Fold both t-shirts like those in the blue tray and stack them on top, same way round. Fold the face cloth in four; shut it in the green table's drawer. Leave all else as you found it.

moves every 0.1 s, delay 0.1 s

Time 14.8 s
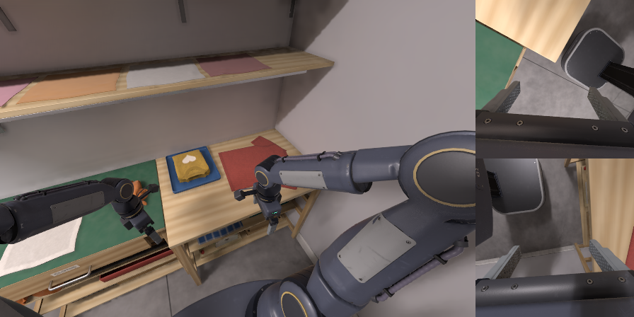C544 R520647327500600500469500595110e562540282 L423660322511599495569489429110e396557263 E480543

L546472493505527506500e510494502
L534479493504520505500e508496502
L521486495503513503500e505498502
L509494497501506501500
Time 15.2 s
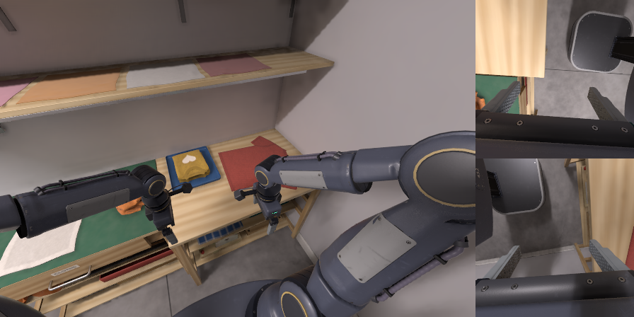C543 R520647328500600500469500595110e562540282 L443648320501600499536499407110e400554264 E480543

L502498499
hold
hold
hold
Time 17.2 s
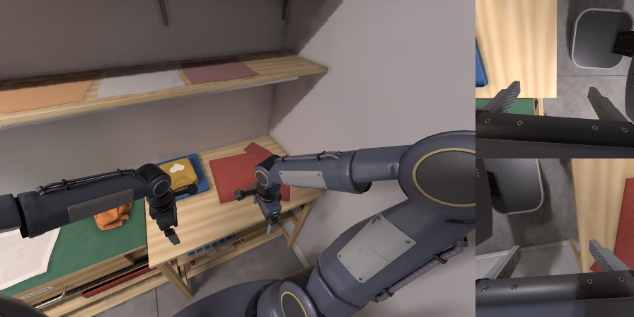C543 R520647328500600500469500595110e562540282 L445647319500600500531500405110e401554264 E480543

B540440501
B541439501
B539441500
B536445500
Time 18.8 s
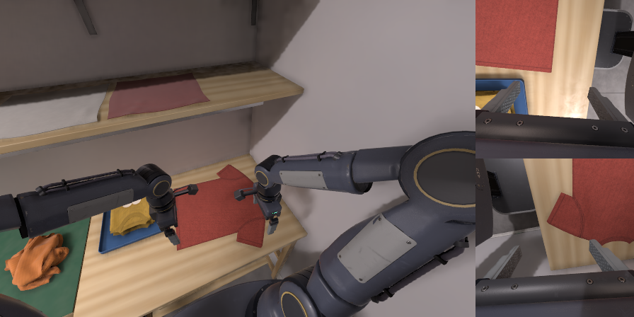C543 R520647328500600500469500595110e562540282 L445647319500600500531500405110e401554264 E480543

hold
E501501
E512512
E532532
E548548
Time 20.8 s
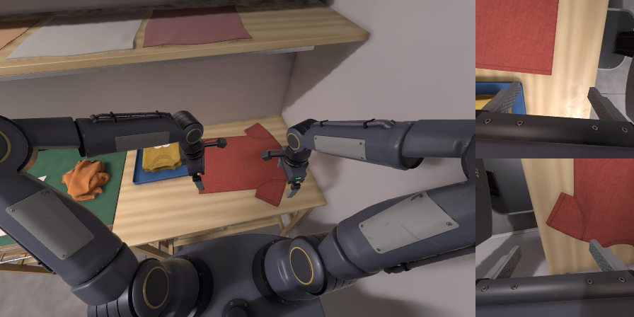C555 R539643323500600500489500599110e571536271 L465643330500600500512500401110e410550285 E491554

R500522499e500521501 L500521499e500522500
R500520499e500522500 L500520499e500522500
R500520499e500522500 L500521499e500522500
R500521499e500522500 L500521499e500522500
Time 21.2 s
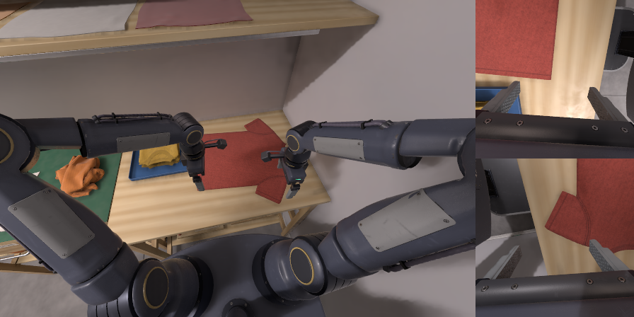C555 R539644323500600500489500599110e571536271 L465644330500600500512500401110e410550286 E491554

R500521499e500522500 L500521499e500522500
R500521499e500522500 L500520499e500522500
R500517499e501521498 L500517499e500521498
R500511499e501518496 L500511499e500516497
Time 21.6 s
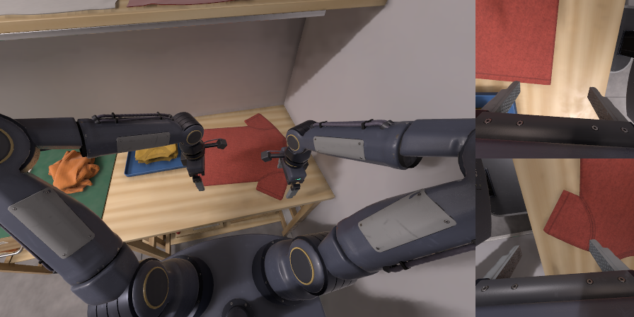C555 R539644323500600500489500599110e571536271 L465644330500600500512500401110e410550285 E491554

hold
hold
hold
hold
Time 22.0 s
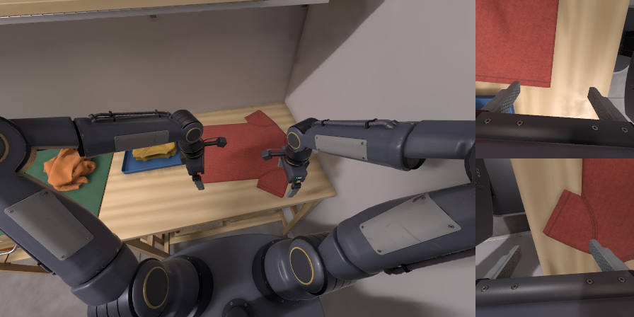C555 R539642323500600500489500599110e571536270 L465642330500600500512500401110e410550285 E491554

hold
R499510499500500500476 L495511503500500500476
R497522499500501500460 L491522508500501500460
R496530499500501500460 L488530512500501500460
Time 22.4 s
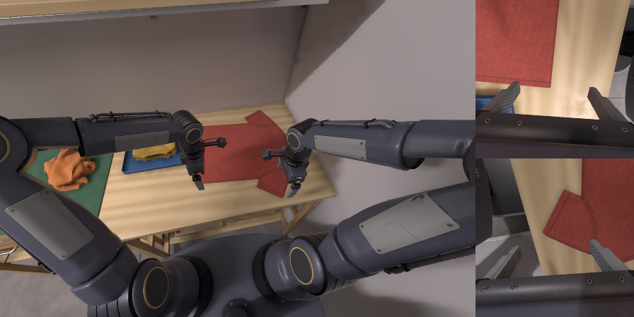C555 R539643324500600500489500599110e571536271 L464643331500600500512500401110e410550286 E491554

R496531499500501500460 L487531513500501500460
R497529498500501500460 L487530512501501500460
R498526498500501500460 L489526510501501500460
R499515499501500500472 L493515505501501500465
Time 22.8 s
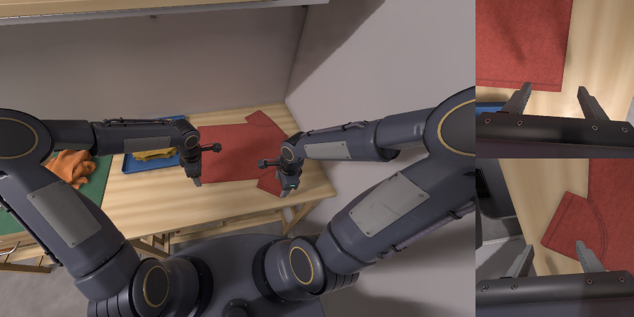C555 R538656323500600499490501600060e568538283 L459656336500600500510500401067e409556292 E491554

hold
hold
L500499499500500500500
R499500499
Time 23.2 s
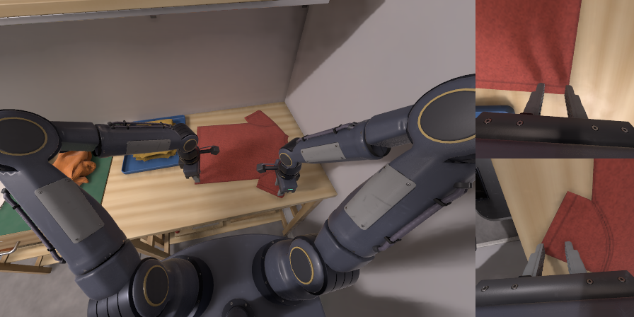C555 R537660323500600500490500600032e567539286 L457660337500600500509500400032e408558294 E491554

hold
R500501499 L501500499
R501502500 L501502499
R502503500 L500504499
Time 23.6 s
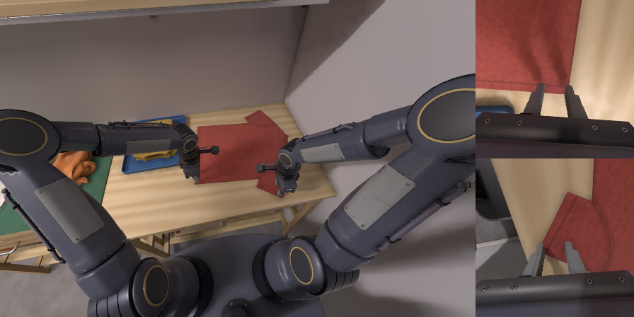C555 R537660323500600500490500600032e567539287 L457660337500600500509500400032e408558294 E491554

R501505500 L500505499
R501506499 L500506499
R501506499 L500506499
R502506499 L500507499
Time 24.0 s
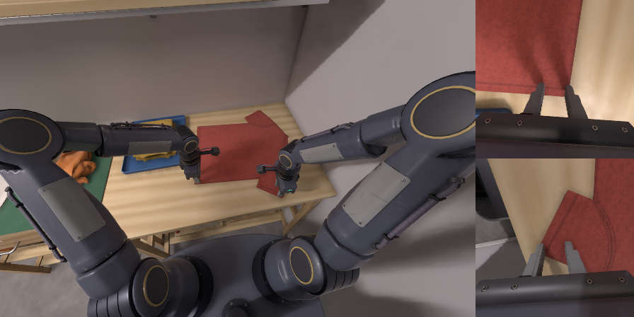C555 R538662323500600500490500600032e567539289 L457662337500600500509500400032e408559295 E491554

R502507499 L500506499
R501506499 L500506499
R501506500 L500506499
L500506499
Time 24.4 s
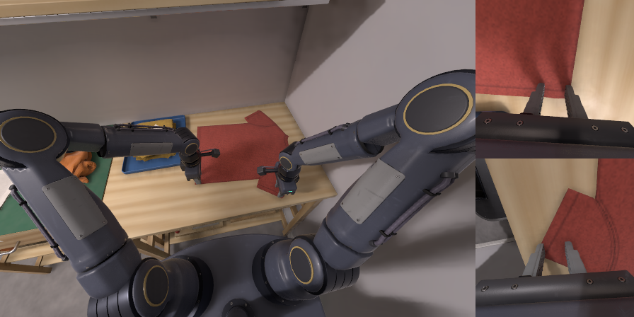C555 R538664324500600500490500600032e566540291 L458664337500600501509501400032e409560297 E491554

R502507500
hold
hold
R502504499 L500504499
R502503500500501499494 L500503499499500500494
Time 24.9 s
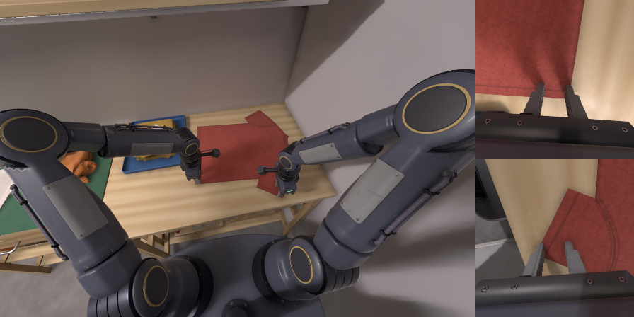C555 R538664324499600500490500600032e566540292 L458664338500600501509501400032e409560297 E491554

R501502501 L500502500
R501502502500500499490 L500502502500500500490
R501502502 L500502502
R501502502500500500494 L499502502500500500494
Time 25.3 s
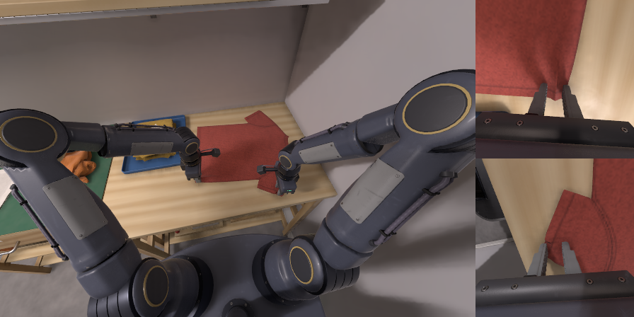C555 R538664324500600500491500600023e566540291 L458664338500600501509501400022e409560297 E491554

R501502502 L499502502
R500502502501500500495 L499502502499500500496
R500502502 L499502503
R500502502500500500494 L499502503500500500494
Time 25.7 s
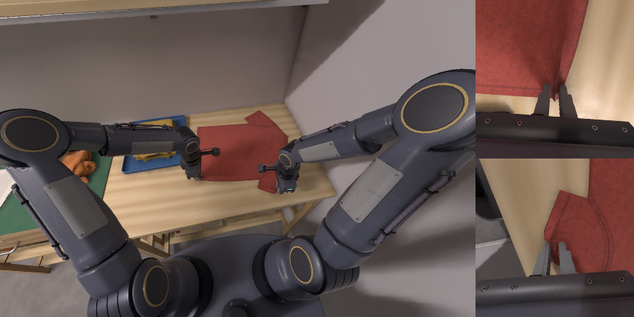C555 R538664325500600500491500600013e566540292 L457664339500600500509500400013e409560297 E491554

R500503504500500500494 L499502503500500500494
R500503504 L499502503
hold
hold
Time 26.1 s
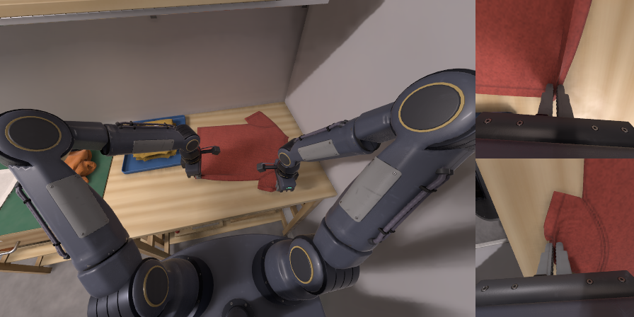C555 R538664327500600500491500600005e566541293 L457664341500600500509500400005e409561298 E491554

hold
hold
R500498501 L499501500
R500493502 L499498501
R500488502 L499496501
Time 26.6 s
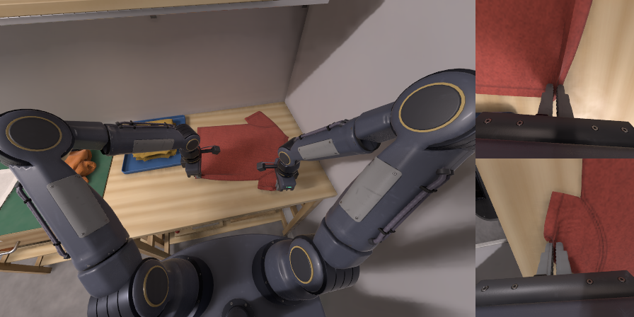C555 R538663327500600500491500600004e566541292 L457664341500600500509500400005e409561298 E491554

R500484501 L499493501
R500483502 L500492500
R500484503 L500492500
R499485502 L500494500e497501499
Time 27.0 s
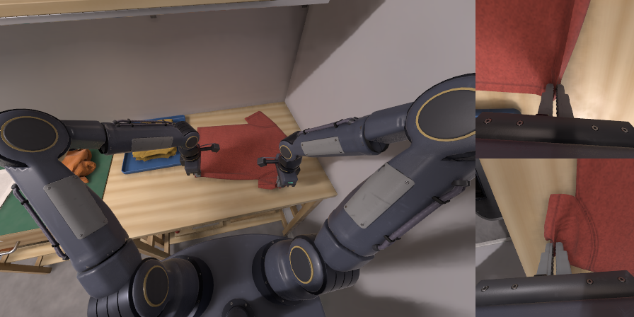C555 R538658328500600500491500600004e567539287 L457662341500600500509500400005e409560297 E491554

R499488501 L500494501
R500493501
R500498500
L500500499
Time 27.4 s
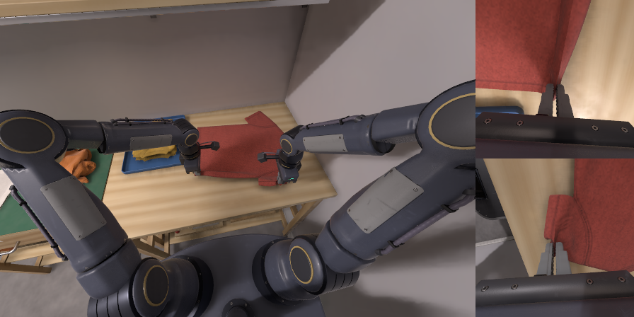C555 R538653329500600500491500600004e568538284 L457660342500600500509500400005e408560296 E491554

hold
hold
R500497500 L500499500
R500495502499500500500 L500498500499500499500
R500492505498500500500 L500497500498500499500
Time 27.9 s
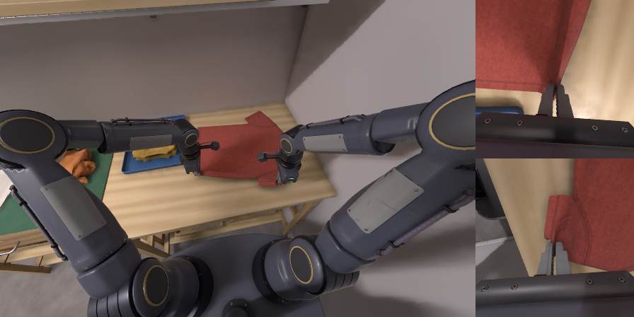C555 R538653329500600500491500600004e568538284 L457660342500600500509500400005e408560296 E491554

R499490507497500499500 L499497501497500500500
R499487511497500500500 L500496502496500500500
R498485513497500500500 L500495503496500500500
R498484517496500500500 L500495505496500499500
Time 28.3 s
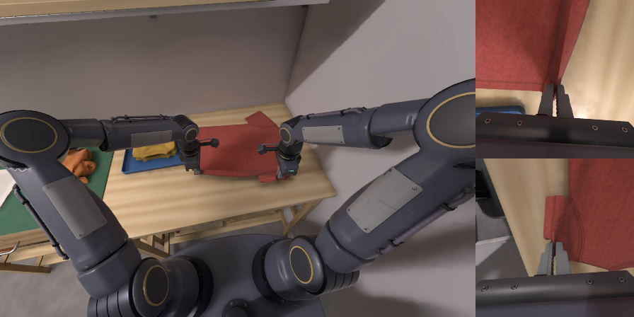C555 R538649333500600496491504599004e568538285 L457658343500600495509495401005e408561297 E491554

R498484520496500499500 L499494505495500499500
R498485524496500499500 L499495506494500499500
R498487525496500499500 L499495506494500500500
R497488527495500500500 L499496507495500500500
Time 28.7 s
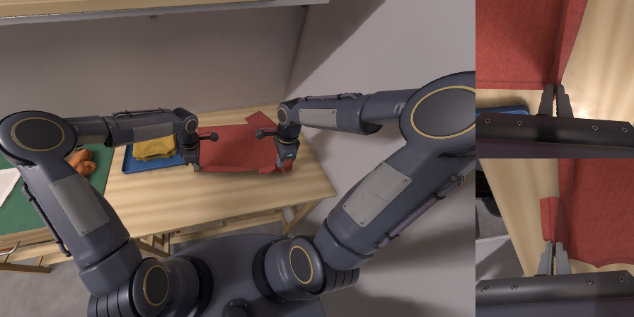C555 R537642342501599490491510599004e567540289 L457656345502599488509487401005e408564299 E491554

R497490528495500500500 L499497508495500500500
R497493528496500500500 L499498508495500500500
R497495528496500499500 L499497508494500499500
R497498528496500499500 L499498507495500499500
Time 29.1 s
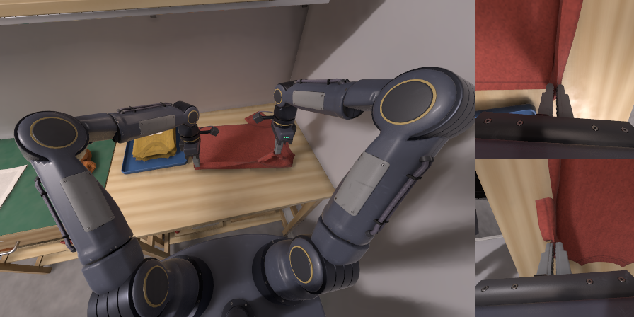C555 R536639354501599483491517598004e564544299 L456655349502598480509480402005e410567303 E491554

R497500529496500499500 L499499508495500500500
R498503528496500500500 L500500507495500500500
R498504527496500500500 L500500507494500499500
R497507526496500500500 L499501507494500499500
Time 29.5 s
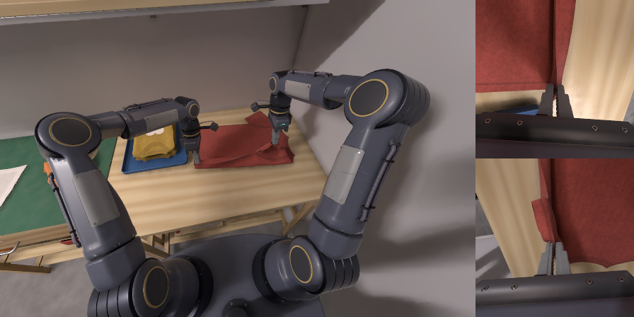C555 R535639366502597477491524597004e560550310 L456655352503596472509472404005e412571307 E491554

R497508525496500499500 L499501507495500500500
R498511524495500499500 L499502506495500500500
R498513522495500499500 L499502505495500500500
R498515519496500500500 L499504505494500500500
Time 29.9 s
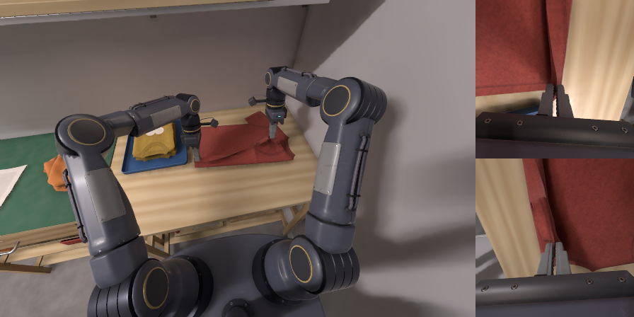C555 R534643376503595470491530595004e556560321 L456656355503594465509465407005e414576311 E491554

R498516517496500500500 L500504505495500499500
R499518514496500500500 L500505504495500499500
R499520512496500499500 L499504503495500500500
R499518509497500499500 L499504501495500500500
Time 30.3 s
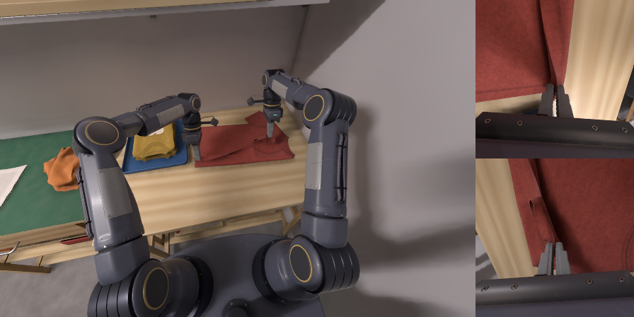C555 R533650383503593464491536593004e551572330 L456658357504591458508458410005e417581315 E491554

R499517506497500500500 L500504500495500500500
R499514503497500500500 L500503500496500500500
R500512501 L500503500497500500500
R500509500499500499500 L500502500498500499500
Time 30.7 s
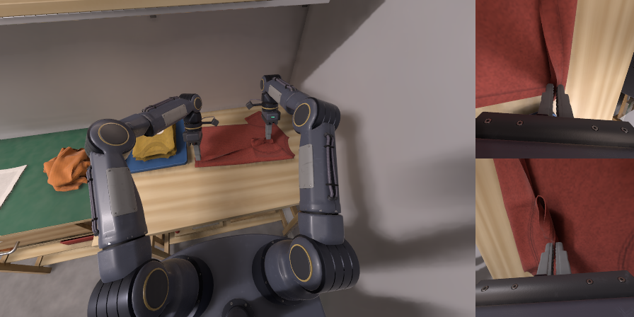C555 R532657386504591459491541591004e548582335 L456659358504588452508452413005e420585318 E491554

R500506499499500500500 L500501499
R499503499499500500500 L500500499499500500500
R500500499
L500500499
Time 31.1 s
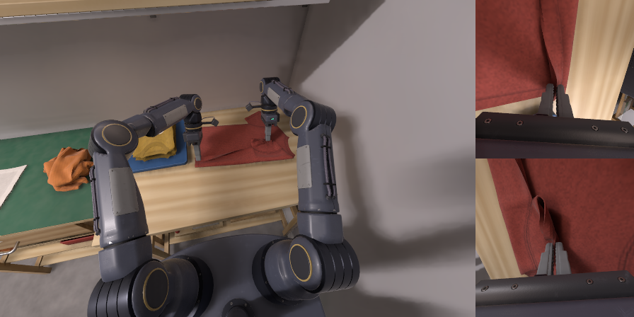C555 R532660386504591458492542590004e548585337 L456660358505587450508450414005e420587319 E491554

hold
R500499498
R500496494 L500498498
R501492490 L500497496
R501488484 L500496494
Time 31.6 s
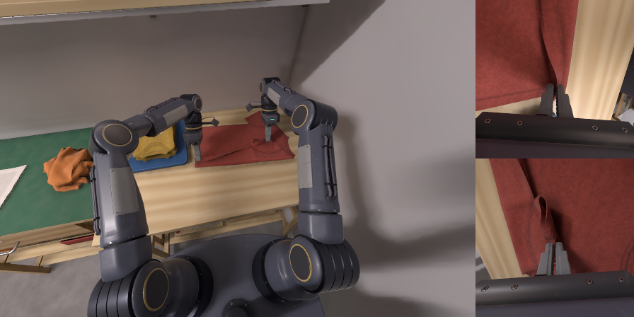C555 R533659385504591458492542590004e548584336 L456660357504586450508450414005e420587319 E491554

R502486481 L500496493
R502487480 L500496493
R501489482 L500497494
R501492485 L501498495
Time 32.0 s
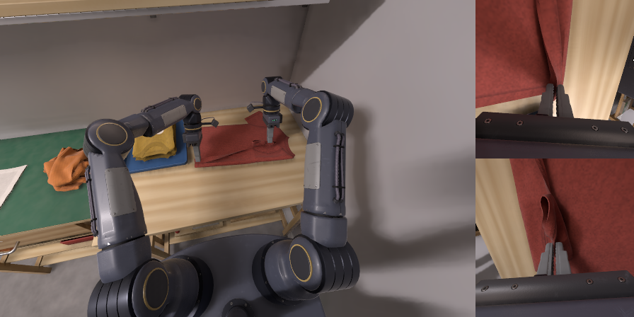C555 R533654378504591458492542590004e551575332 L456659355504587450508450414005e419585318 E491554

R501494488 L501498496
R501497492 L500498496
R500499495 L500499497
R500503499 L500500498
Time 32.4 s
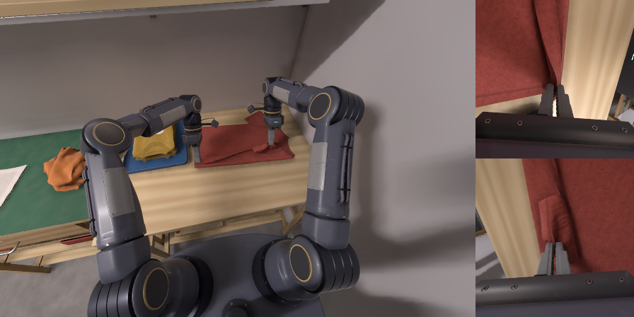C555 R534652374504591458492542590004e553570329 L456658354504587450508450414005e418584317 E491554

R500507502 L500501499
R500512505 L500503500
R499514507 L500504500
R499513507 L500504500
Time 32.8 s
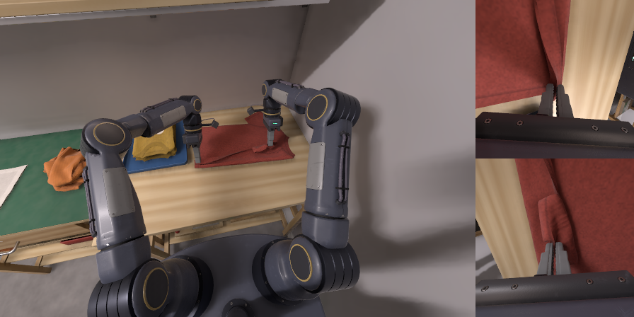C555 R534656375504591458492542590004e553572330 L456659354505587450508450414005e418584317 E491554

R499510505 L499502500
R500505503
hold
R500499499
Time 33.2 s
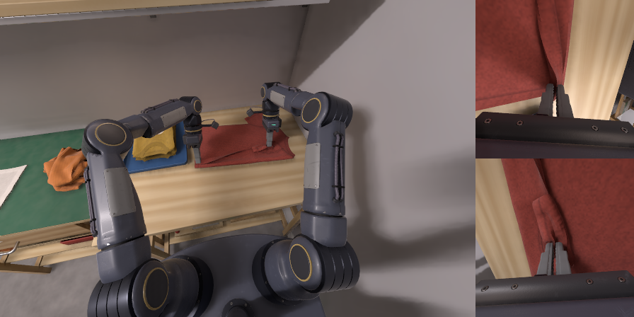C555 R533660378504591458492542590004e552576332 L456660354505587450508450414005e418585317 E491554

hold
hold
R500495498502500500500 L500500499501500500500
R500490496503500500500 L500500499503500500500
R501484493506500501500 L500499499504500500500
